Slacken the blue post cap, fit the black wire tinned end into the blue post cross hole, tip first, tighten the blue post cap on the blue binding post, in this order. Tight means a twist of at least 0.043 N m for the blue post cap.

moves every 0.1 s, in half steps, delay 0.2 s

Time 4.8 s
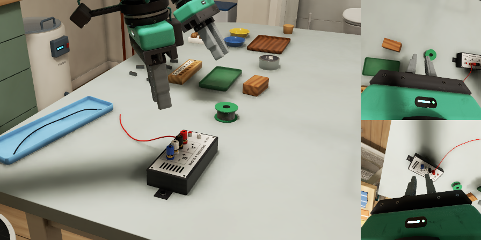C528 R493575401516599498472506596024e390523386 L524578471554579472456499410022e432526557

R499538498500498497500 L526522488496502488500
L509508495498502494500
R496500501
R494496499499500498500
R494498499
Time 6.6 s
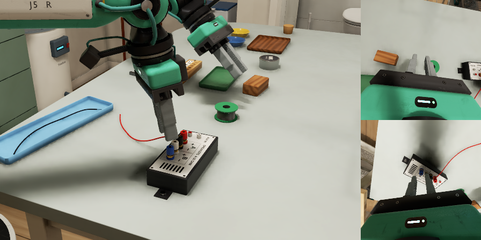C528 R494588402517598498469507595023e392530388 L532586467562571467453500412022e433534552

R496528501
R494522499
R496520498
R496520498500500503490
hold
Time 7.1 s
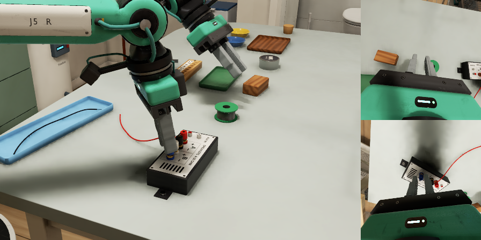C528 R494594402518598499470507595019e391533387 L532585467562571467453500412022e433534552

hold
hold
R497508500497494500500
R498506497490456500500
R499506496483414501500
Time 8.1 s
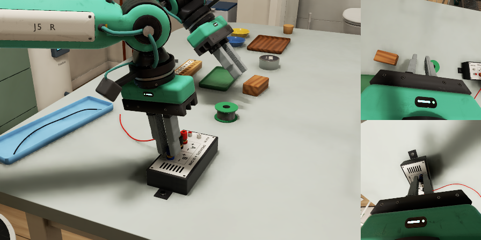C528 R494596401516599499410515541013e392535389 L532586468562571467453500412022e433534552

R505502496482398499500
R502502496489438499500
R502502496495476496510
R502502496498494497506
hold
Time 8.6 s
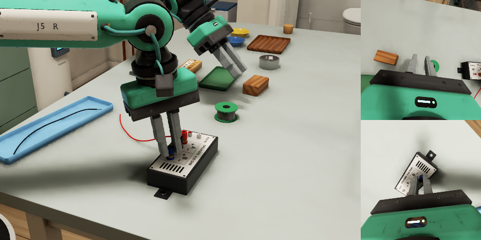C528 R495596401516599499408514463013e393535392 L532585467562571467453500412022e433534552

hold
R494494499502508499500
R492496499509548498500
R492498499516590498500
R490500500519612498500e501500502
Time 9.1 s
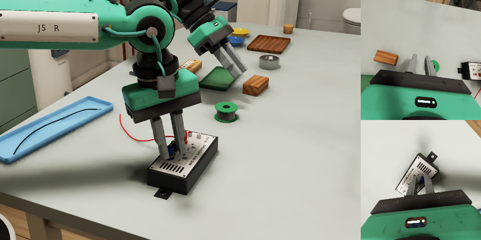C528 R495596401517599498407515466019e393536392 L532585467562571467453500412022e433534552

R491498502519614498500
R491496502519618498500
R492500503520616497500
R492500503519610498500e503502508
R494498502517598499500e504500512
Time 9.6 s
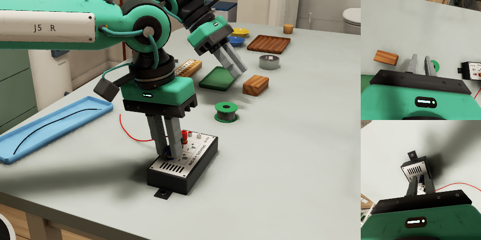C528 R494596401517598498418516554019e392535389 L532585467562571467453500412022e433534552

R495496504512560499500
R496498501504522499490
R497496500500504500500
hold
hold
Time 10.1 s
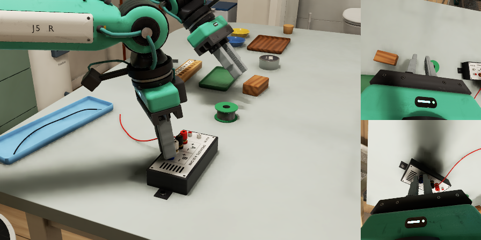C528 R494597402517598499470507595013e392535388 L532585467562571467453500412022e433534552

R499496498499492498496
R499496498492454499500
R499496496484412499500
R502496496480388500500e505502519
R502496496480384500500
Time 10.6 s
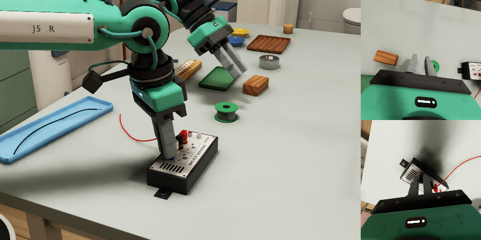C528 R494596401517599499459508591013e392535388 L532585467562571467453500412022e433534552

R502496496479382499500
R503498498479382499500
R503498498479388499500
R503498498483398498500
R503498498490436497500e504500515
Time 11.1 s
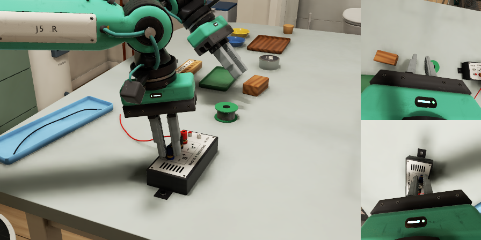C528 R494596401516599499401516499013e393536390 L532585467562571467453500412022e433534552

R500498497495476496500
R500498497
hold
hold
R500498497500500497510
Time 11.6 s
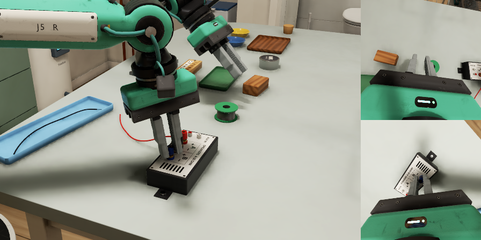C528 R495596401516599498409514462013e393535391 L532585467562571467453500412022e433534552

R500498497500500497506
hold
hold
R493494500504524499500
R490490500512566499500
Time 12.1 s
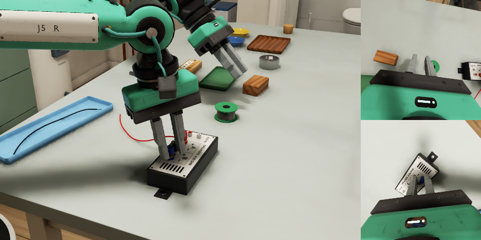C528 R496596401517599498409515462019e393535391 L533586467562571467453500412022e433534552

R487490500516600498500
R487492500519614498500
R490496500520616500500e501500504
R491500502520618500500e505500509
R494498505519614498500e503502508
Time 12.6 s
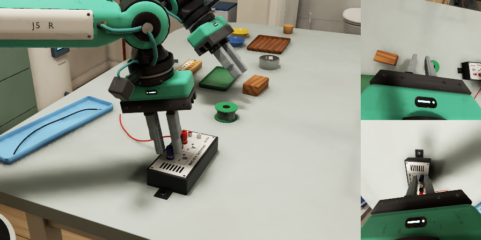C528 R494595401517598498404517523019e392535388 L532585467562571467453500412022e433534552

R494498505519608498500e502504506
R494496502514582499500e503504510
R496498501507540500500
R497498500502510499490
hold
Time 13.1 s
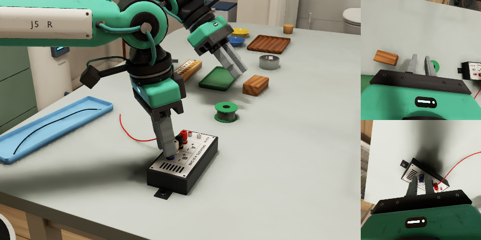C528 R493595401517599498465508593019e391534387 L532585467562571467453500412022e433534552

hold
hold
R496496498496476501496
R498496497488432501500
R498496497483398501500e507504515 Le502506493
R499496496480386500500
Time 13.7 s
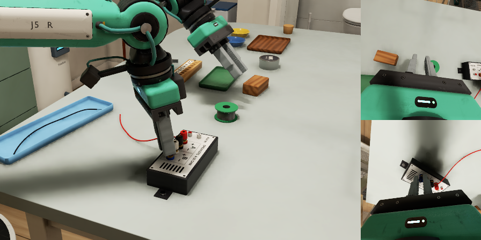C528 R493595401517598498468507594012e391534387 L532586467562571467453500412022e433534552

R500496497480384500500
R500498497480384500500
R502498499479386499500e507504520 Le501506492
R500498500482392499500
R500498500484416499500
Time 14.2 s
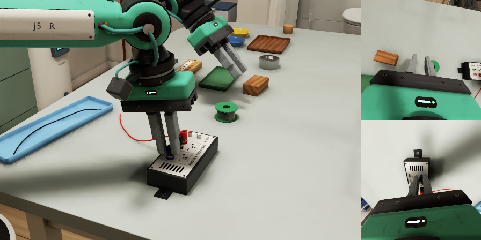C528 R494595401516599499405516529013e392535389 L532586467562571467453500412022e433534552

R497498500493458500500
R497498500497488500510
R496498498500500500507
hold
R496498501
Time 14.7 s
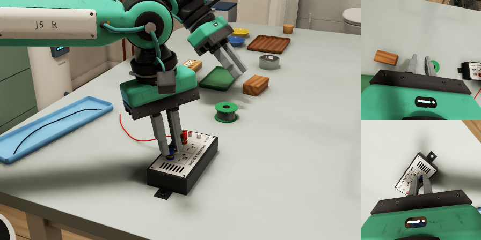C528 R495595401516599498409514460014e393535390 L532586467562571467453500412022e433534552

R494498502503524498500
R493498500510568497500
R492498499519602498500e501500502
R490498500522616499500
R491498502519616498500
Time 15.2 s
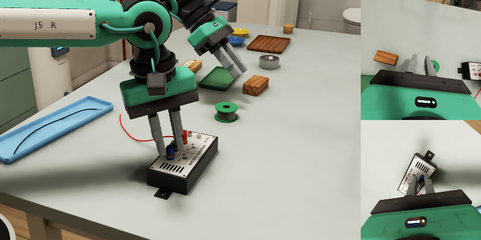C528 R495595401517598498403516481020e392535389 L532586467562571467453500412022e433534552

R492498503519616498500e502502506
R492498503519614498500e505502509
R494496502519608498500e505504509
R495498504514582499500
R496498501507540500500
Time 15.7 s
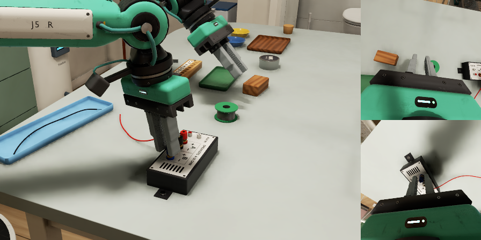C528 R493595401517598498437513577020e391534387 L532585467562571467453500412022e433534552

R496498501503510500489
hold
R496498501
hold
R496498498494476499500
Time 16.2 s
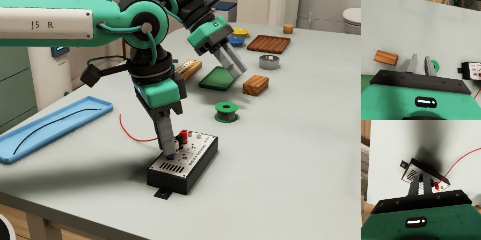C528 R493595402517599498470507595013e391534387 L532586467562571467453500412022e433534552

R498498497487432500496e506504511
R498498497483398501500
R499498496481386502500
R500498497478384501500e509504521
R500498497479382499500
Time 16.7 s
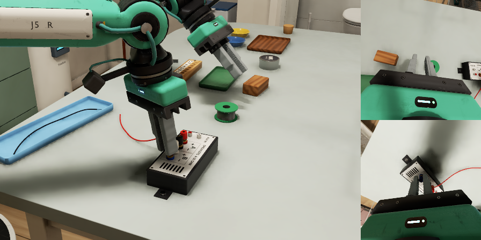C528 R493595401517598499434513574012e391534387 L532585467562571467453500412022e433534552

R502498499480386500500
R500498500481392502500 L497498500
R500498500486418501500
R497500500493458498500
hold
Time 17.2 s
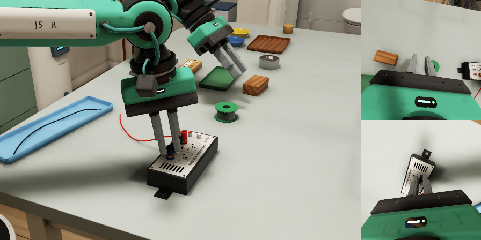C528 R495595401516599498404515478013e393535390 L532586467562571467453500412022e433534552

hold
hold
R497500500500500500510
R497500500500500500507
R496494501
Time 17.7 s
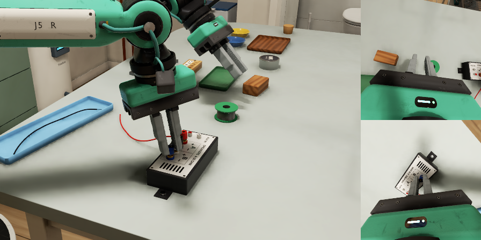C528 R495595401517598498410515460012e392535389 L532586467562571467453500412022e433534552

R494472499500502500503e504484512 Le502506493
R492450503500498500507
R482438519500488500500
R465442540500474503500
R446464564499456508500
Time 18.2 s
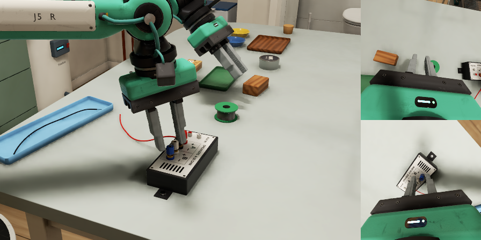C528 R495590401517599498410515460026e392532389 L532586467562571467453500412022e433534552

R432488585497444510500e494488482
R425500596497438510500e493494485
R423500597499436511500e495498494
R422502598500434513500e501502504
R423502597499436511500e508504514
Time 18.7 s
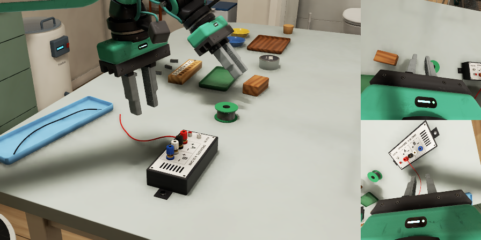C528 R481583418511599501432509427026e389526381 L532586467562571467453500412022e433534552

R422504595499436511500e509504518
R423504597499434511500e514506527
R422504595499434511500e517506535
R425506593499436511500e518508539
R439526572497444510500e515518536
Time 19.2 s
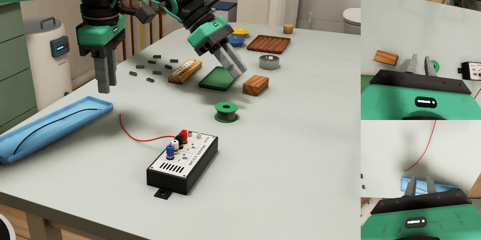C528 R464584441501600503477503403026e389525383 L532586467562571467453500412022e433534552

R456548551498454507500e514528532
R477558525498468504500e510534523
R490552507500480503500e508528517
R496534498e505520509
R497508500500498500500e501510504 Le504496492
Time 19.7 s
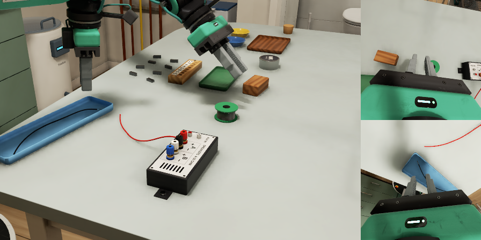C528 R449591460493600498527500404026e393529391 L532586468562571467453500412022e433534552

R497498500
hold
hold
hold
R499498498
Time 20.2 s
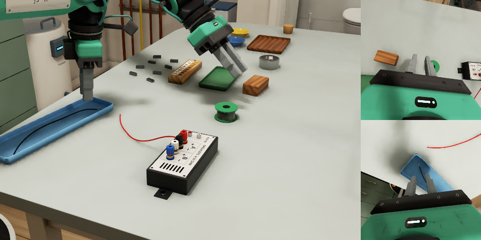C528 R448597460492600497533500406026e393532391 L532586468562571467453500412022e433533552

R499498496
hold
hold
hold
R498504501500496500487
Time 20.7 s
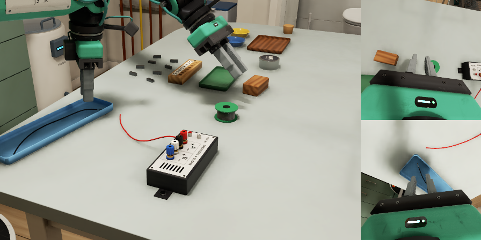C528 R449597460492600497533500405026e393532391 L532586467562571467453500412022e433534552

R500510500500490500500
R500514500500488500500
R500514497500486500500
R499512498500486500500
R499512498502490499500
R498514501502494499500
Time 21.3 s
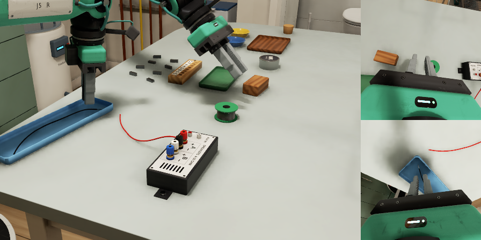C528 R449600460492600496540500408013e393534392 L532586467562571467453500412022e433533552

R499518498
R497516500
R497512500
R497506500
R499502498
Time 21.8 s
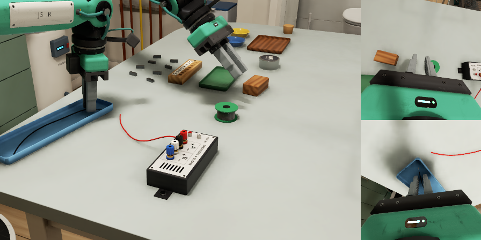C528 R449605460492600496545500411013e393536392 L532586467562571467453500412022e433533552

R499500498
hold
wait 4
R496498501
hold
hold
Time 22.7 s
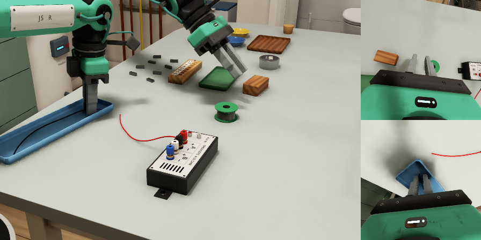C528 R450606460492600496545500411013e393537393 L532586467562571467453500412022e433533552

hold
R499500498
R499504498
R496504498
hold
hold
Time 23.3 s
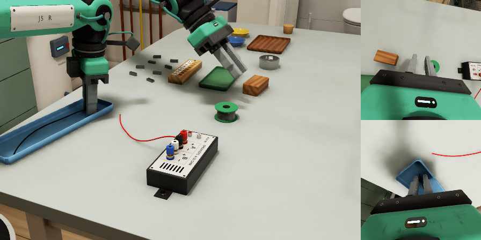C528 R449606460492600496545500411013e393537393 L532586467562571467453500412022e433533552

R494498499
R493494498
hold
R496496498500500500487
hold
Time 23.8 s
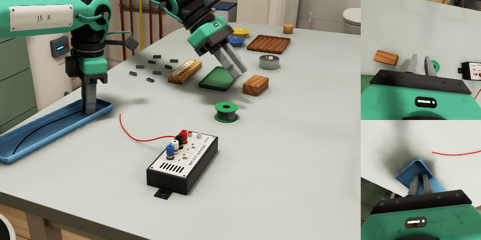C528 R449606460492600496545500411013e393537392 L532586467562571467453500412022e433534552

hold
hold
R497494500
R497476500e504484505
R499454498500502500500
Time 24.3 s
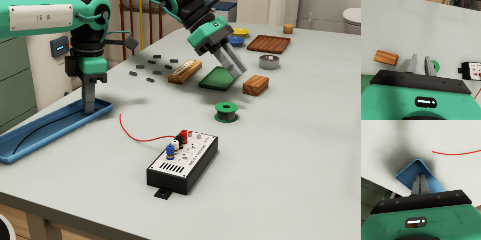C528 R449606460492600496545500411001e393537392 L532586467562571467453500412022e433533552

R499434496499504498500
R500424490500506497500
R504430472502516496500
R510440454502530493500e485470464 L495498496
R516456435501540492500e477472454 L487500477500504500500
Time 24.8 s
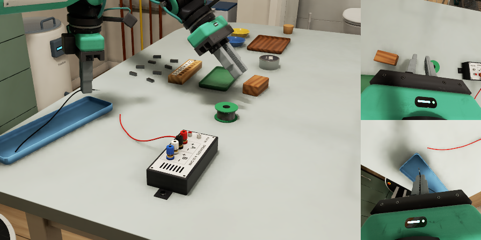C528 R449592459493600497542500409001e393530391 L532586468562571467453500412022e433534552

R518466425501544489500 L477504457500508500500
R517472421501546489500 L471508442500510500500
R520470421500544487500 L467504434499510498500
R515476431501538489500 L464506434500512500500
R512480443501532492500 L464508434500512500500
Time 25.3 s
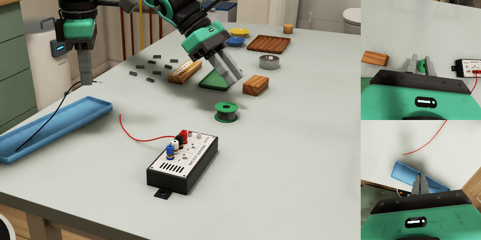C528 R453582443501600499509499400001e387523378 L529587460561571464449500414022e433535549

R507486467501520494500 L467508434500512500500
L466508436500512500500
L470506445500512500500
L476504458500508500500
R497498500 L485500477499504498500
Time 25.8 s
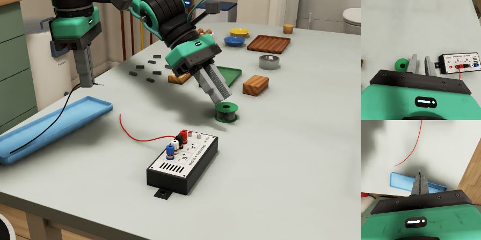C528 R456578431507600499486500401001e382522371 L521589442556571458440500420022e433536539

hold
hold
L498498501
hold
hold
R498498501
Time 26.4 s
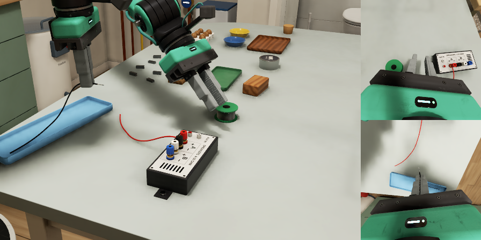C528 R456578431507600499486500401001e382522370 L518590437555571455437500422022e433537536

hold
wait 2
R508508484499508498500e500500500
R520520464499516496500
R533532444498524494500
R540540437497526492500
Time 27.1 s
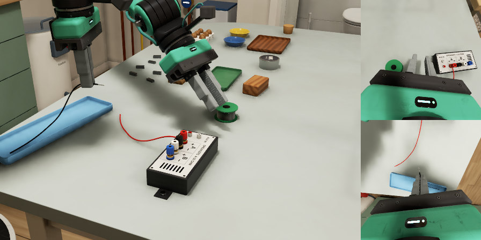C528 R457579430507600499484500401001e382522370 L518590437555571455437500422022e433537536

R548544435497526492500
R555544440498522494500
R559544452499516496500e518530527
R559542465499508496500e524526537
R547532476499504498500
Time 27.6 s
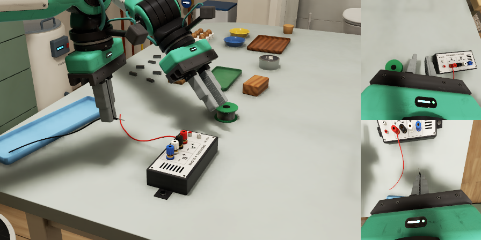C528 R469589414512599495463500407001e382528370 L518590436555571455437500422022e433537536

R533522484499502498500
R518510494
hold
hold
hold
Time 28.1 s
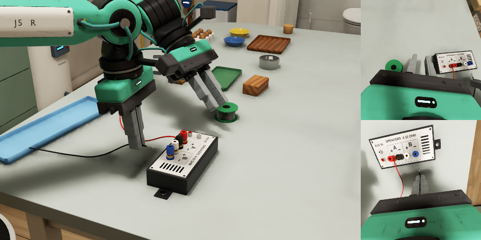C528 R480597408513599494459500409001e387533377 L518590436555571455437500422022e433537536

hold
R508500497499502498500
R515502493499502496500
R520504493498502494500
R517502492498502494500
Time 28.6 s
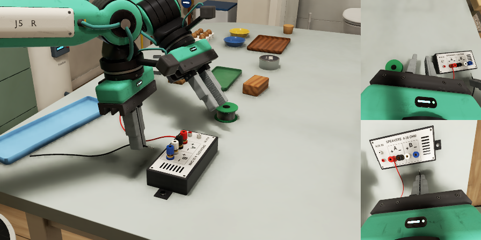C528 R481597408514599493459500409001e387533377 L518590436555571455437500422022e433537536

R512500496
hold
hold
hold
hold
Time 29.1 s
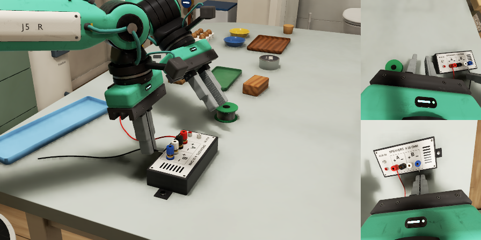C528 R485598406517598492458500409001e388534380 L518590436555571455437500422022e433537536

R499498498
hold
R502498499
R503498498
R503498498
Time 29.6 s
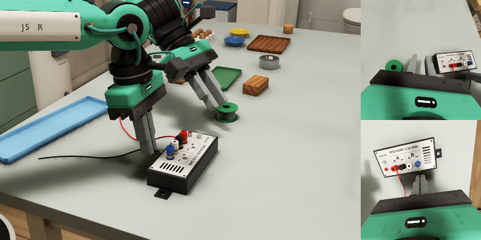C528 R485598406517598492458500409001e388534380 L518590436555571455437500422022e433537536

R502498499
R502496499
hold
R499498498
hold
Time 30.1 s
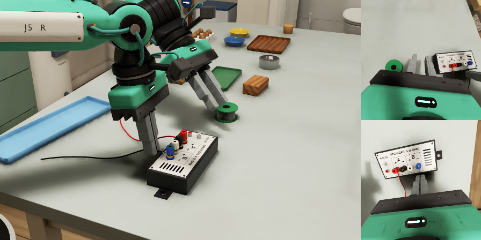C528 R487598406517598492458500409001e389534381 L518590436555571455437500422022e433537536

R500498500
R500498500
R500498500
hold
hold
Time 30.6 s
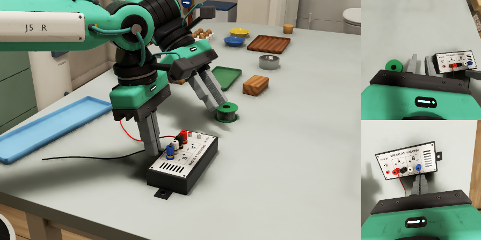C528 R487598405517598492458500409001e389535381 L518590436555571455437500422022e433537536

hold
R500498500
R502498499
R502498499
R502498499
R502498499
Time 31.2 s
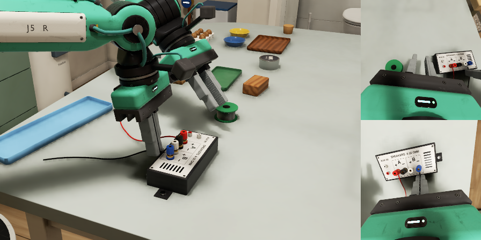C528 R488599405517598492458500409001e389535382 L518590436555571455437500422022e433537536

R502498499
R502498499
R500498497
hold
hold
